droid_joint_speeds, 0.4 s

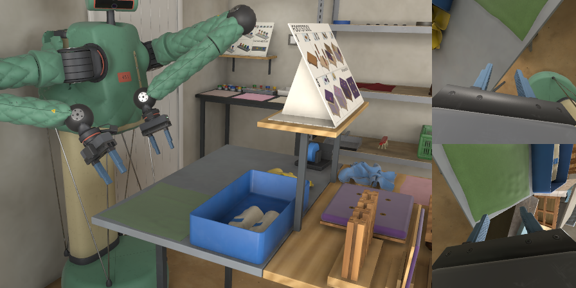R joints 96 109 -114 143 45 -51 -42, 488 -511 927, 63 0 -77, 77 0 63, 66. L joints 111 -4 -119 135 -120 74 77, 424 -155 907, 48 -8 -87, -83 -36 -42, 49. Torso joints 662. Base. Camera 1311 -1423 1385, -44 85 -28, 88 47 2

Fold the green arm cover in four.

[-0.01, 0.28, -0.29, 0.07, -0.42, 0.27, 0.01, 0.40, -0.11, -0.43, -0.01, -0.24, -0.04, 0.40, -0.30, 0.49, 0.002, 0.000, 0.000, 0.000]
